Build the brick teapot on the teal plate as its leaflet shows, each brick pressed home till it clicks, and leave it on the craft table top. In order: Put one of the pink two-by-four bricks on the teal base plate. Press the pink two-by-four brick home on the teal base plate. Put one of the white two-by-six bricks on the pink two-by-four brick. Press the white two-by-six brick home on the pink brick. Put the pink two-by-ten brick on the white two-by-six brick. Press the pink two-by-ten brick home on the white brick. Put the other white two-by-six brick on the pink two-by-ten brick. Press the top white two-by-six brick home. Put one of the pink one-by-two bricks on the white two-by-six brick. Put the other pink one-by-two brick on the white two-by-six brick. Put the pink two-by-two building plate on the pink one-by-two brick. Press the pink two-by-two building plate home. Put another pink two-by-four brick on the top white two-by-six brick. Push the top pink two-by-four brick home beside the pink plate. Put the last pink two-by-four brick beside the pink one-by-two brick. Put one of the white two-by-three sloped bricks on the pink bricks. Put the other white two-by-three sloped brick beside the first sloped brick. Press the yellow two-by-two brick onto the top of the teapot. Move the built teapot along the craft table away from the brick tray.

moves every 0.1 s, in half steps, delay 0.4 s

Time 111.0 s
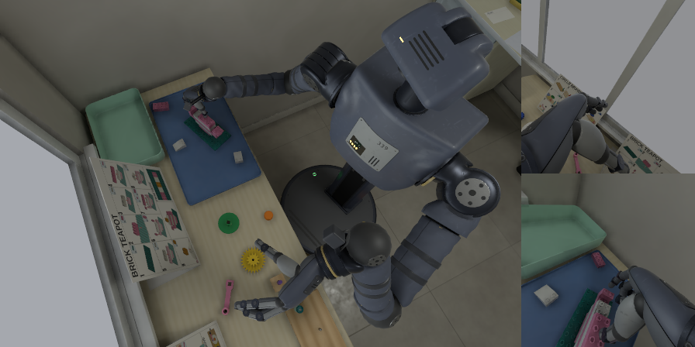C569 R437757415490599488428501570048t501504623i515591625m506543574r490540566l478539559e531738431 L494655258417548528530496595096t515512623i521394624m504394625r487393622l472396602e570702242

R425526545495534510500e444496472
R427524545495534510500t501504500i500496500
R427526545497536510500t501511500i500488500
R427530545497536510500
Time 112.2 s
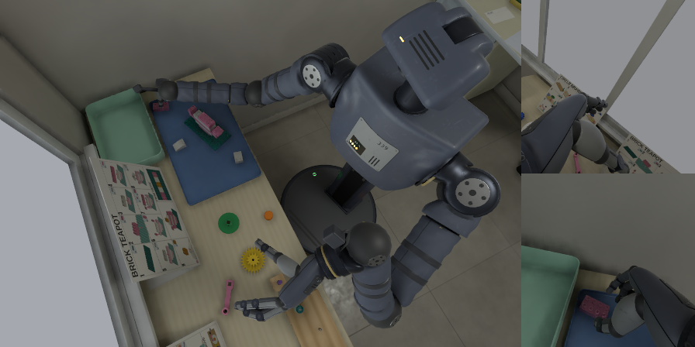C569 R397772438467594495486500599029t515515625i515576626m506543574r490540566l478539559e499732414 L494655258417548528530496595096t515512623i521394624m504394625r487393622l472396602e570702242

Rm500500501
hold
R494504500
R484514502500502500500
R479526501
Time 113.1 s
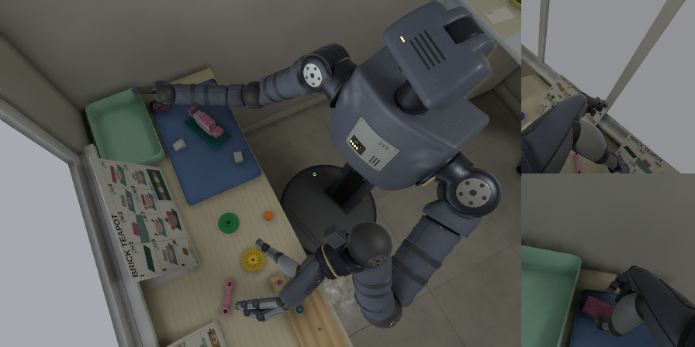C569 R396775438466594496488500599025t515519625i515574626m506543575r490540566l478539559e496731412 L495655258417548528530496595096t515512623i521394624m504394625r487393622l472396602e570702242

Rt500513500i501487500
R502502499t500507500i500493500
Rt500505498i500494498m500500499r500500499
R500502500t501511496i502488496m500500497r500500497l500500497
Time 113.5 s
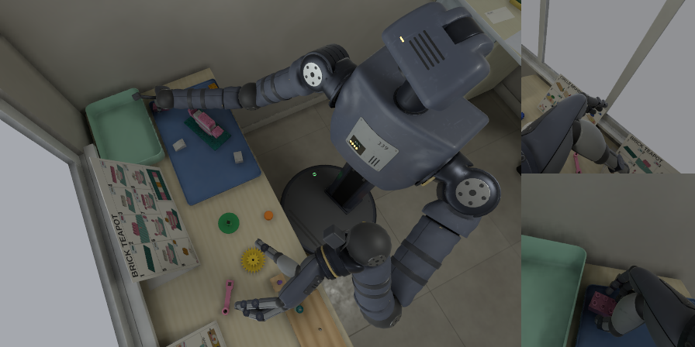C569 R393783438466594496488500599025t515519625i515574626m506543575r490540566l478539559e493730410 L494655258417548528530496595096t515512623i521394624m504394625r487393622l472396602e570702242

Rt501516495i502484495l501500497
Ri502486496m500500497r500500497
Rt501516496i502485496m500500497r500500497l501501498
Rm500500497l501501498
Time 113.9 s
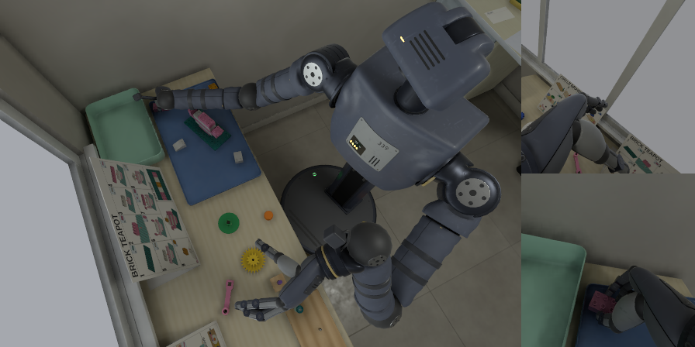C569 R393784438466594496488500599016t515525625i515568626m506543574r490540566l478539559e493730410 L495655258417548528530496595096t515512623i521394624m504394625r487393622l472396602e570702242

R500490500m500500497r500500497l500500498
R500474500m500500497l500500498
R503464501500494500500m500500497r500501497l500500498
R506466500500480500500e525508531
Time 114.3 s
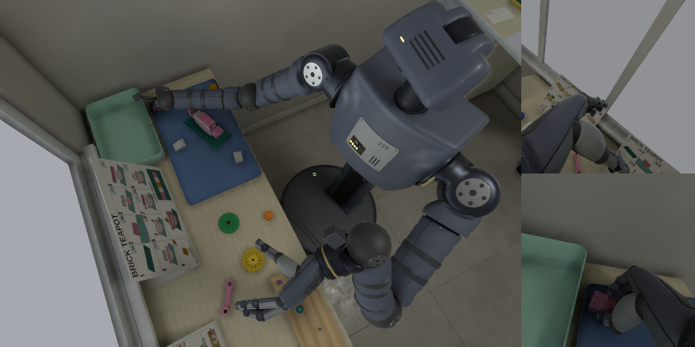C569 R393784438466594496488500599015t515526624i515567625m507544571r490540562l479540556e493730410 L494655258417548528530496595096t515512623i521394624m504394625r487393622l472396602e570702242

R509470496500468500500m500500497r500501498l500501498
R513474495500462500500
R518476496498462501500
R521478494498464501500m500501499r500501499l500501499
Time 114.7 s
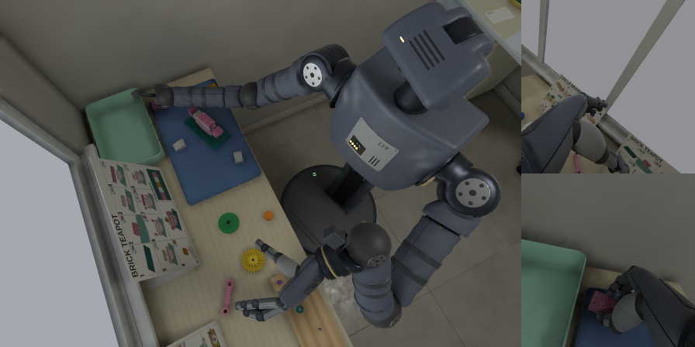C569 R393779438466594495484500599015t515526624i515567625m507544566r490541558l479540553e494730411 L494655258417548528530496595096t515512623i521394624m504394625r487393622l472396602e570702242

R522480492500464500500
R522482492500464500500
R522484492500464500500t502516496m500501499r499501499
R524486491500464500500e536488544
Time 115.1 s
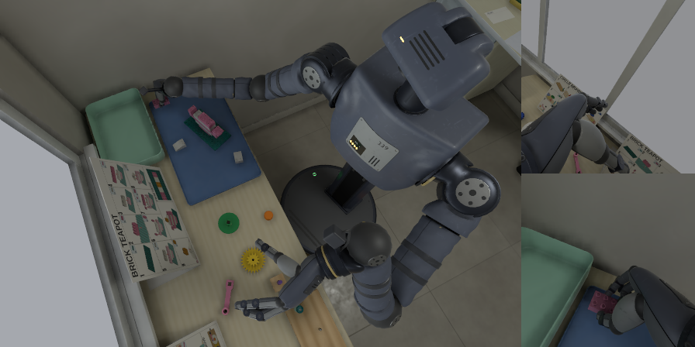C569 R397773436469594486458500591015t515526624i515567625m507544564r490541557l478541551e502732420 L494655258417548528530496595096t515512623i521394624m504394625r487393622l472396602e570702242

R524486491498464501500
R525486488498464501500
R525486488500464500500
R524486489500462500500
